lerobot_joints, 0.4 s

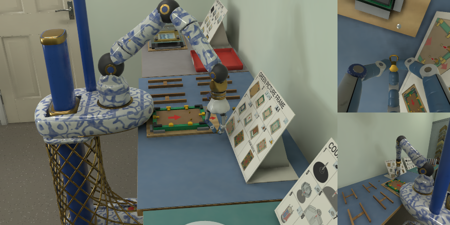R joints -1 44 -33 102 33 44 -36, 491 -195 49, 1 0 -100, 97 -24 1, 12, tips 0 -14 146, 12 7 146, -13 7 146. Torso joints 588. Base. Camera 217 -1694 901, 4 89 -45, 100 -7 -4
{"j1.pos": -0.5, "j2.pos": 43.6, "j3.pos": -33.2, "j4.pos": 102.3, "j5.pos": 33.0, "j6.pos": 43.7, "j7.pos": -35.7, "grip.pos": 8, "thumb_x.pos": 0.0, "thumb_y.pos": -13.7, "thumb_z.pos": 146.4, "index_x.pos": 12.2, "index_y.pos": 6.7, "index_z.pos": 146.2, "middle_x.pos": -12.6, "middle_y.pos": 7.3, "middle_z.pos": 146.3, "t1.pos": 588.2, "forward.pos": 0.0, "left.pos": 0.0, "turn_left.pos": 0.0}

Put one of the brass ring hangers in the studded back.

{"j1.pos": -15.7, "j2.pos": 37.8, "j3.pos": -43.2, "j4.pos": 112.6, "j5.pos": 36.8, "j6.pos": 43.8, "j7.pos": -4.1, "grip.pos": 0, "thumb_x.pos": 0.0, "thumb_y.pos": -7.7, "thumb_z.pos": 143.5, "index_x.pos": 4.6, "index_y.pos": 2.8, "index_z.pos": 142.2, "middle_x.pos": -5.1, "middle_y.pos": 2.2, "middle_z.pos": 142.3, "t1.pos": 588.0, "forward.pos": 0.0, "left.pos": 0.0, "turn_left.pos": 0.0}
